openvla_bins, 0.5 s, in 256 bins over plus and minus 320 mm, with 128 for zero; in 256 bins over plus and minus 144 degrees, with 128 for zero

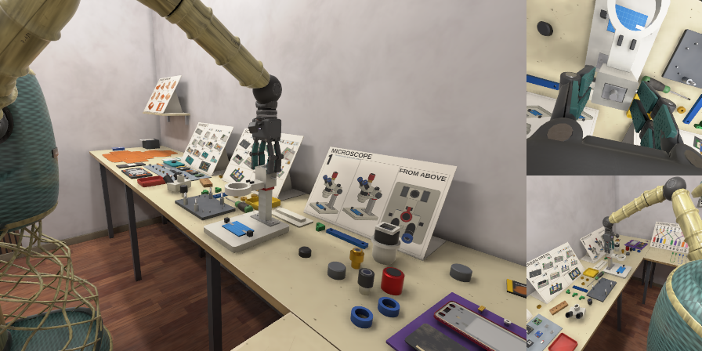R 8 -30 874, -1 97 24, -65 -19 73, 64. Base. Camera 393, 2 -97 -25

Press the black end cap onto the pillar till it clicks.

136 120 107 128 128 128 109 128 128 128
